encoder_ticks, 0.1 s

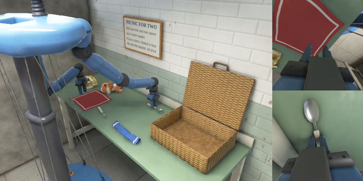R joints 21 38 38 0 -76 89, 596 -409 838, 1 0 -100, -94 34 0, 17. L joints -10 -3 115 0 -111 -80, 401 159 932, 0 0 -100, -100 0 0, 40. Torso joints 775. Base. Camera -755 -1024 1772, 77 44 -47, 48 -87 -3
2284,2476,2485,2053,1187,3064,17,1934,2008,3354,2049,785,1137,40,775,0,0,2048

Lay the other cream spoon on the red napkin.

2281,2448,2565,2052,1135,3064,14,1935,2007,3355,2049,785,1136,40,775,0,0,2048
